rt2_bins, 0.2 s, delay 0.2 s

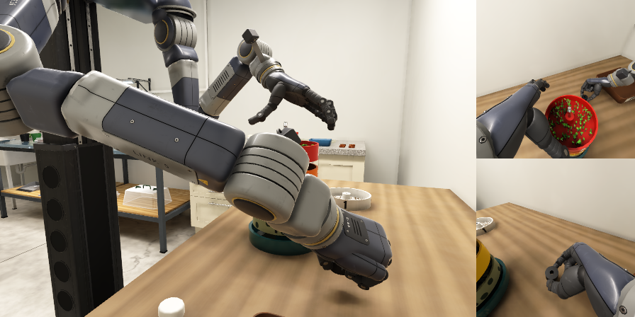R 594 -142 46, -18 56 -81, 95 31 0, 13, tips 15 27 124, 15 66 125, 6 45 63, -10 42 56, -22 42 51. L 472 33 235, 0 -47 -88, -100 0 0, 96, tips 15 36 107, 21 -130 107, 4 -130 109, -13 -128 107, -30 -122 87. Base. Camera 605 -563 268, -38 91 -16, 92 38 -1

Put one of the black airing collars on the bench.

0 128 128 117 128 128 128 255 128 128 128 128 128 128 128 128 128 128 128 128 128 128 128 128 116 121 128 128 128 0 128 128 128 128 128 128 128 128 128 128 128 128 128 127 127 128 128 128
